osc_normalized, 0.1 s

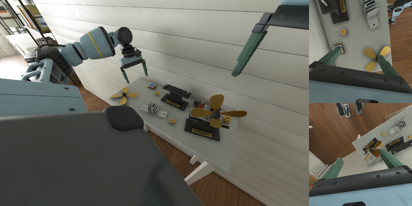R 429 56 1162, 0 0 -100, 0 100 0, 110. L 424 554 935, 8 -26 -96, -99 11 -11, 110. Base. Head 53 45. Camera 181 65 1259, 43 56 -71, 80 -60 0

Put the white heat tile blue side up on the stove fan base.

[0.000, 0.000, 0.000, 0.000, 0.000, 0.000, -1.00, 0.041, -0.006, -0.037, 0.010, 0.031, 0.099, -1.00, 0.000, 0.000, 0.000, 0.000, 0.000]
